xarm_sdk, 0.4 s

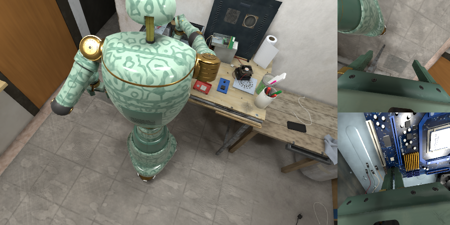R 586 -92 937, -1 1 -100, -98 19 1, 7. L 115 370 835, -1 -1 -100, 1 100 -1, 110. Base. Camera -550 -116 1934, 49 0 -87, 14 -99 8
right.set_servo_cartesian([585.6, -92.4, 936.6, 179.6, 0.3, -101.0])
right.set_gripper_position(51)
left.set_servo_cartesian([115.1, 370.4, 834.7, -179.3, -0.3, 179.5])
left.set_gripper_position(850)
base.move(0.0, 0.0, 0.0)

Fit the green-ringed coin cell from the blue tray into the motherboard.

right.set_servo_cartesian([584.0, -93.3, 944.2, 180.5, -0.1, -98.5])
right.set_gripper_position(64)
left.set_servo_cartesian([115.7, 370.4, 834.5, -179.3, -0.3, 179.5])
